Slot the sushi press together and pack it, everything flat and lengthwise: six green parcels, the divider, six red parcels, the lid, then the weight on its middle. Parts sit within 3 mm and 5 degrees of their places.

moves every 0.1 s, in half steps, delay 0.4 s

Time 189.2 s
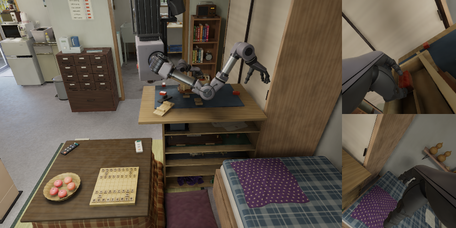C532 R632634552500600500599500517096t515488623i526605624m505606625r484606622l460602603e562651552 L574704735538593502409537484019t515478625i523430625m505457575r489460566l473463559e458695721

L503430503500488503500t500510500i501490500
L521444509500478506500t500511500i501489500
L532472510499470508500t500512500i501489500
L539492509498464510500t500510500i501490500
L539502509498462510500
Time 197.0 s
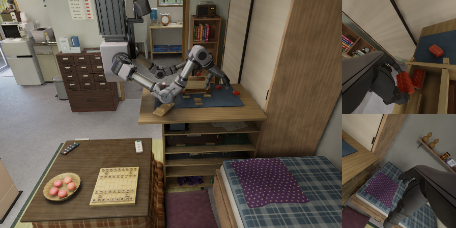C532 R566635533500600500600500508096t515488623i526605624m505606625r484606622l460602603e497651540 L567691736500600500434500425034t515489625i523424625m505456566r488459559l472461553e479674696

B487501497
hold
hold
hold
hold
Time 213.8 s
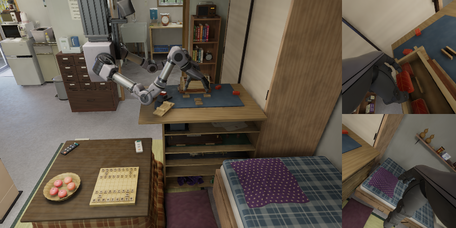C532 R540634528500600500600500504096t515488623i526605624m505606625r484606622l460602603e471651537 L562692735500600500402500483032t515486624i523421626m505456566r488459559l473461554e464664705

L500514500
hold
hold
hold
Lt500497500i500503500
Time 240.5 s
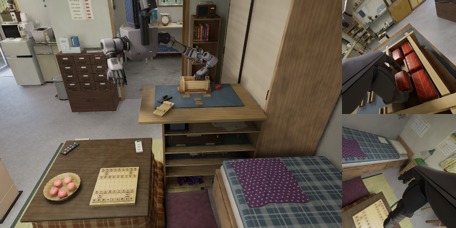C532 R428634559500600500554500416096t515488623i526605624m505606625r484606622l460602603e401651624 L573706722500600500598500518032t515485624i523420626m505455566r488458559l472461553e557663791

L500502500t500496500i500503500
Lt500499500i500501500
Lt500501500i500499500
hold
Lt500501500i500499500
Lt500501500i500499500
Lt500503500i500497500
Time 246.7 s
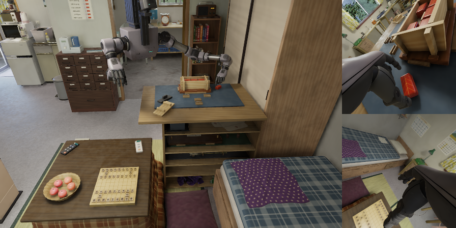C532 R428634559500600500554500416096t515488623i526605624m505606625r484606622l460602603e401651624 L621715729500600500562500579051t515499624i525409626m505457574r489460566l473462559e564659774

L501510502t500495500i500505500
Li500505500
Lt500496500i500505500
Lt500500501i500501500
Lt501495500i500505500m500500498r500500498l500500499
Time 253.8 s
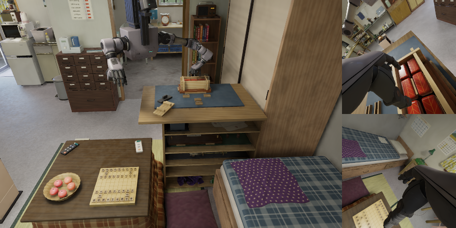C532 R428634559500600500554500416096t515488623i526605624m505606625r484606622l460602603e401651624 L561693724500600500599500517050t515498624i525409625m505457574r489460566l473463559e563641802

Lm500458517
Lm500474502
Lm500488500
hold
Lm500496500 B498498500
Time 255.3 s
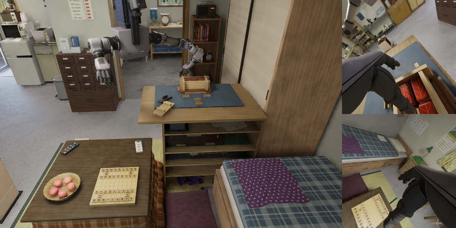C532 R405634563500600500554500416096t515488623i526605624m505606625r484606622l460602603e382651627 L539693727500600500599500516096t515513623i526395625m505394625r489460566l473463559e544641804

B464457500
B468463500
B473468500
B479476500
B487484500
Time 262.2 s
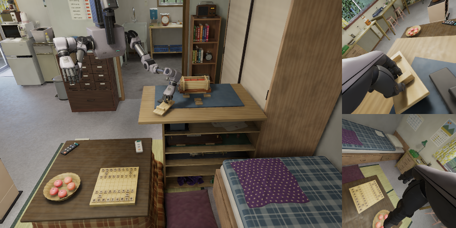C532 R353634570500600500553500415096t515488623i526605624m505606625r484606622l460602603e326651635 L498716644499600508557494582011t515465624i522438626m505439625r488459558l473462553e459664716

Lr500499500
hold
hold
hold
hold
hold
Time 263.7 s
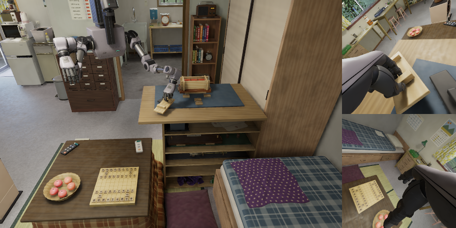C532 R353634570500600500553500415096t515488623i526605624m505606625r484606622l460602603e326651635 L498711645499600507554495584011t516465624i522438626m505439625r488457556l473464555e460665717

L531482549497464500500
L531486549497464500500
L533488551497462500500
L533488551497462500500
L531488549497464500500
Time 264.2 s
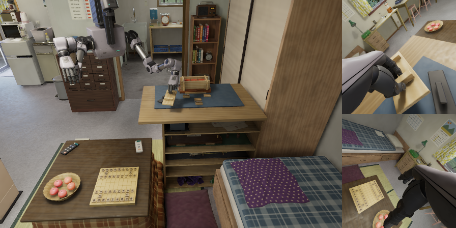C532 R353634570500600500553500415096t515488623i526605624m505606625r484606622l460602603e326651635 L506701657497600505527496596011t516465624i522438626m505439625r488457556l473464555e462675731

L531488549497464500500
L531488552497464500500
L531488552499464498500
L533488551499462498500
L531488549496462498500
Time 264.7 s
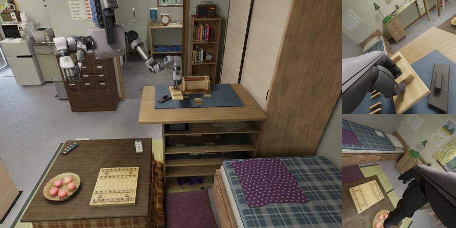C532 R352634570500600500553500415096t515488623i526605624m505606625r484606622l460602603e326651635 L515697672496600501489499599011t516465624i522438626m505439625r488457556l473464555e466682748

L531488549497464497500
L531488552499464498500
L531486549499462498500
L531488549499462498500
L530488551500464497500
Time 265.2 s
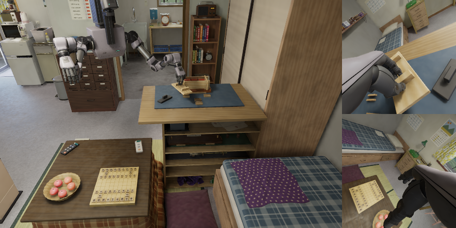C532 R353634570500600500553500415096t515488623i526605624m505606625r484606622l460602603e326651635 L523694686498600497456502590011t516465624i522438626m505439625r488457556l473464555e470683764

L531488552499464496500
L531488549499462496500
L531488549500462497500
L531488549499462498500
L530488551500464497500
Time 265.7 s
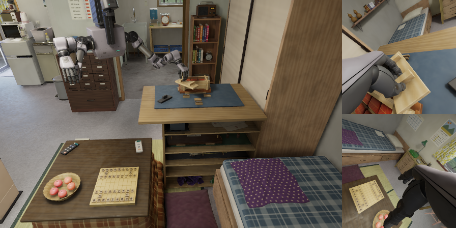C532 R353634570500600500553500415096t515488623i526605624m505606625r484606622l460602603e326651635 L532691700501600496428503569011t516465624i522438626m505439625r488457556l473464555e473680778

L531488552500464497500
L531488549500464497500
L531492549500462497500
L530502548500464497500
L526512546502466496500
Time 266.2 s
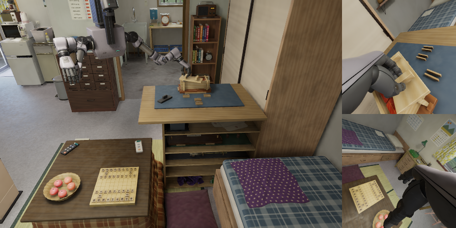C532 R353634570500600500553500415096t515488623i526605624m505606625r484606622l460602603e326651635 L540688713504600496408506540011t516465624i522438626m505439625r488457556l473464555e476675789

L519522531502476496500
L511530517502488499500
L504520507500496500500
hold
L500500500502500499500
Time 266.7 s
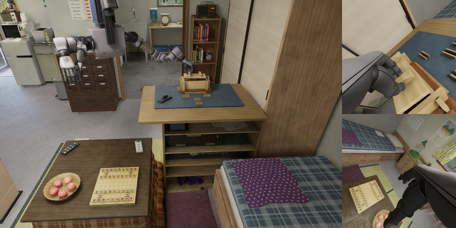C532 R353634570500600500553500415096t515488623i526605624m505606625r484606622l460602603e326651635 L548688726508600498401508508011t516465624i522438626m505439625r488457556l473464555e479671795

hold
hold
hold
L499502498
L500506497500502497500
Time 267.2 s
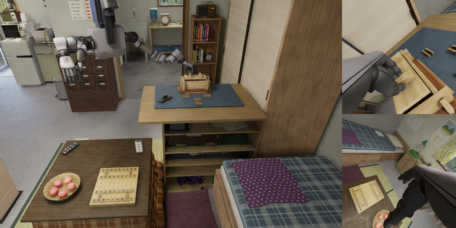C532 R353634570500600500553500415096t515488623i526605624m505606625r484606622l460602603e326651635 L549692728508600499400508505011t516465624i522438626m505439625r488457556l473464555e477673795

L500510497
L500512500
L500510500
L500510500
L500510500
L500510500
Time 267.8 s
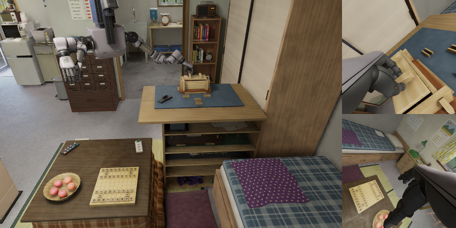C532 R353634570500600500553500415096t515488623i526605624m505606625r484606622l460602603e326651635 L549693727509600499401509506011t516465624i522438626m505439625r488457556l473464555e476674794

L500510500
L500512500
L500512500
L500510500
L500506500
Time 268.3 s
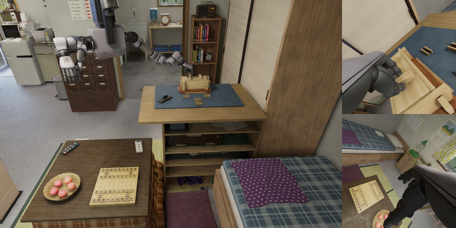C532 R353634570500600500553500415096t515488623i526605624m505606625r484606622l460602603e326651635 L549696727509600499401509506011t516465624i522438626m505439625r488457556l473464555e475676794

L500498500
hold
hold
hold
hold
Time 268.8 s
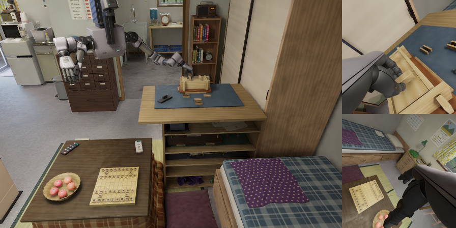C532 R353634570500600500553500415096t515488623i526605624m505606625r484606622l460602603e326651635 L549699727509600499401509505011t516465624i522438626m505439625r488457556l473464555e474677793

hold
L501500502t504472487i499518493m500515493
Lt502487495i499508497m500507497
Lt500501500i500499500m500500501
Lm500499500
Li500499500
Lt500500499i500499500m500499499
Lt500501500i500498500m500498500
Lt500506500i500495500m500494500r500501501l500500501
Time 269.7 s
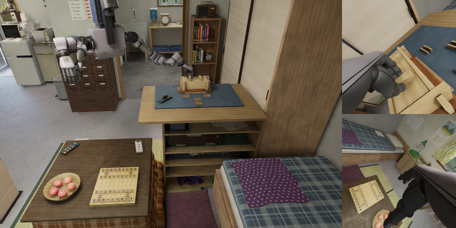C532 R353634570500600500553500415096t515488623i526605624m505606625r484606622l460602603e326651635 L549699727509600499401509506014t516467624i522437626m505438626r488457556l473464555e474677794

Lt500507501r500501505l500499503
Lt500505501i500498500m500497500r500501505l500499504
Lr500501505
Lr500501505
Lr500501504l500500501
Lr500501503
hold
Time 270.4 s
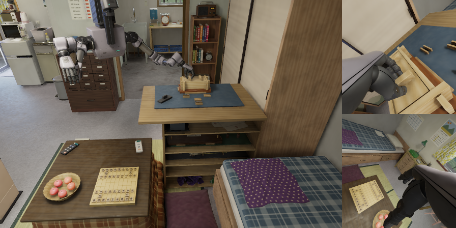C532 R353634570500600500553500415096t515488623i526605624m505606625r484606622l460602603e326651635 L549699727509600499401509505027t515474624i522431626m505432625r488458560l473463557e474677794

hold
hold
hold
L499500498
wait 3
L500482500t500501500i500499500m500499500
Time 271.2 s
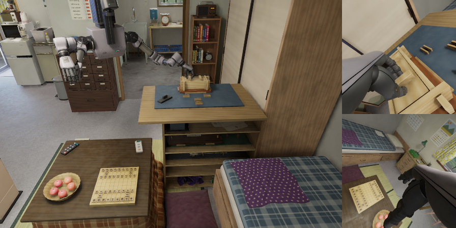C532 R353634570500600500553500415096t515488623i526605624m505606625r484606622l460602603e326651635 L549699727509600499401509505027t515474625i522432626m505432625r489460566l473463559e474677794

L496466498500502500500t500504500i500496500m500496500
L479456481501508502500
L458462460503516503500m500497500
L440484441500524503500
L430510433500528503500
L425528430501528504500
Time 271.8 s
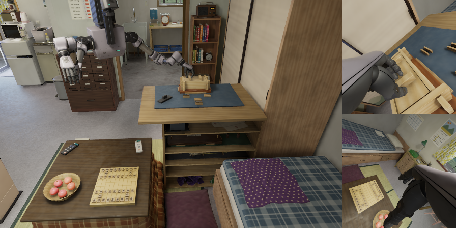C532 R352634570500600500553500415096t515488623i526605624m505606625r484606622l460602603e326651635 L549696727510600499401510506028t515475625i522431626m505432625r489460566l473463559e475675794

L425532427501528504500
L426534431501528504500
L425534430501530504500
L426534429503530503500
L428534430503528503500
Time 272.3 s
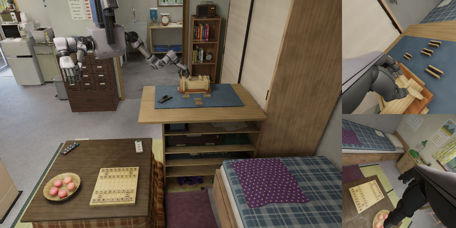C532 R353634570500600500553500415096t515488623i526605624m505606625r484606622l460602603e326651635 L533693712507600498404507527035t515478625i523428626m505428626r489460566l473463559e467685780

L426534431501528504500
L425534430501528504500
L428534430501528502500
L432532432501528502500
L447524450501520502500
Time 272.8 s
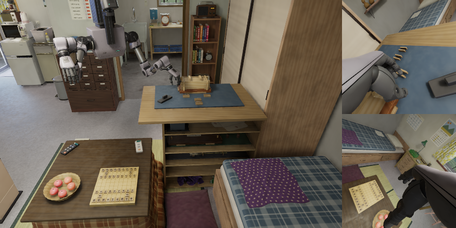C532 R353634570500600500553500415096t515488623i526605624m505606625r484606622l460602603e326651635 L512702693503600499415503552035t515478625i523428626m505428626r489460566l473463559e446696761

L466514469500512503500
L484508485500506503500
hold
L500500500
hold
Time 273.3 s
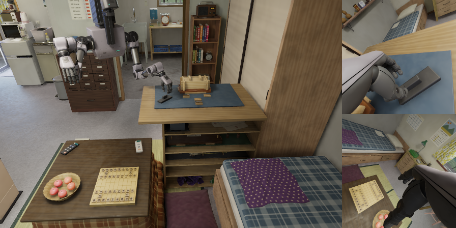C532 R352634570500600500553500415096t515488623i526605624m505606625r484606622l460602603e326651635 L494710675501600500430501571035t515478625i523428626m505428626r489460566l473463559e428697746

L500504500t500497500i500503500m500502500
L500522500t500493500i499507500m500505500
L500538500m500505500
L500538500t500494500i499507500m500506500
L500526500t500495500i499507500m500506500
L500514500t500495500i499507500m500506500
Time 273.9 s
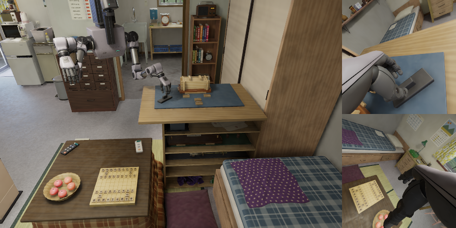C532 R353634570500600500553500415096t515488623i526605624m505606625r484606622l460602603e326651635 L492711673500600500432500573035t515478625i523428626m505428626r489460566l473463559e426697745

L500508500t500495500i499507500m500506500
Lt500499500i500502499m500506500
L498504501m500506500
Lt500497499i500502499m500501499
Lt501481494i499512497m500507496r500500499l500499499
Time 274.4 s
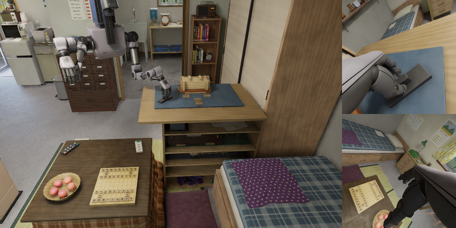C532 R353634570500600500553500415096t515488623i526605624m505606625r484606622l460602603e326651635 L492719673500600500432500573017t515469625i522438626m505436626r489460566l473463559e425698747

Lt503467486i498520493m500514492r500500497l500500498
Lt506458478i498525489m500520489l500500497
Lr500500497
Lm500518490r500500497l500500498
Ll500500498
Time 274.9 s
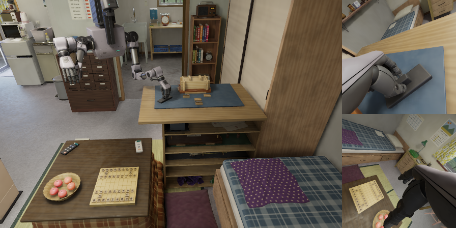C532 R353634570500600500553500415096t515488623i526605624m505606625r484606622l460602603e326651635 L492720673500600500432500573011t515468625i522441626m505441625r489460566l473463559e425698747

Lr500500497l500500498
L500498500
L500492500r500499497l500499498
L500482500
L502470499
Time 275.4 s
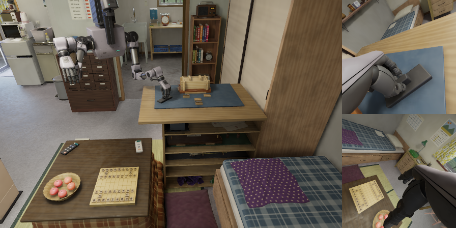C532 R353634570500600500553500415096t515488623i526605624m505606625r484606622l460602603e326651635 L492720673500600500432500573009t515467624i521442626m505443625r489460561l473463555e424698747

L503470497m500519489r500499499l500499498
hold
L502484499
Lr500499499l500499499
hold
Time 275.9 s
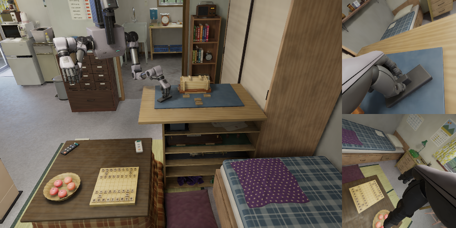C532 R352634570500600500553500415096t515488623i526605624m505606625r484606622l460602603e326651635 L492717674500600500432500573009t515467624i521442626m505442625r488459557l473462553e425698747

hold
hold
L503492497
hold
hold
hold
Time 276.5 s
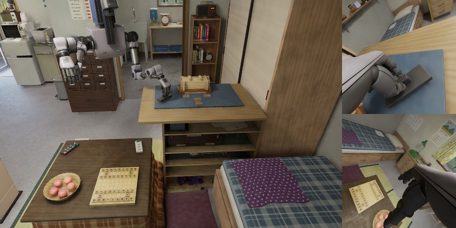C532 R352634570500600500553500415096t515488623i526605624m505606625r484606622l460602603e326651635 L492715673500600500432500573009t515467624i521442626m505442625r488458556l472460551e425698746

L504476499
L508456504502502499500
L526432515500508497500
L541420530500514500500
L560418543500518500500
L570430551500520500500
